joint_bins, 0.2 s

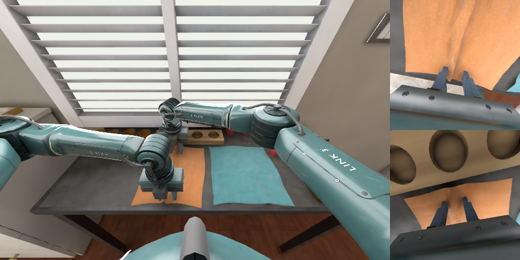R joints 88 -6 -98 58 -88 83 -116, 505 82 13, 1 0 -100, 0 -100 0, 34. L joints 87 34 -97 128 -98 85 -85, 312 87 13, 1 0 -100, 0 -100 0, 35. Torso joints 255. Base. Head 0 38. Camera 115 0 435, 79 0 -62, 0 -100 0

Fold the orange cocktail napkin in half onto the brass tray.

128 128 128 128 128 128 128 79 128 128 128 128 128 128 128 79 128 128 128 128 128 128
